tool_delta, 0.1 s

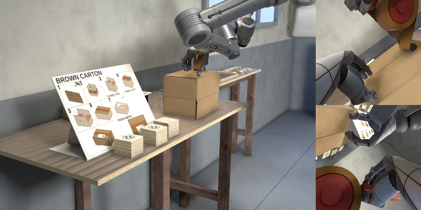R 184 106 1895, -86 0 52, -52 8 -85, 18, tips 15 28 135, 25 60 134, 6 66 135, -11 72 132. L 162 266 1769, -20 96 21, 76 29 -58, 39, tips 14 -23 134, 25 -79 135, 6 -78 135, -11 -79 132. Base. Camera 485, 0 24 97, 100 0 0

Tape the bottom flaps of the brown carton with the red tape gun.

R505498500500501503485t499534488i500499499m500491497r500490497 L501499501500500500501t500500500i500500500m500500500r500500500 B500500500
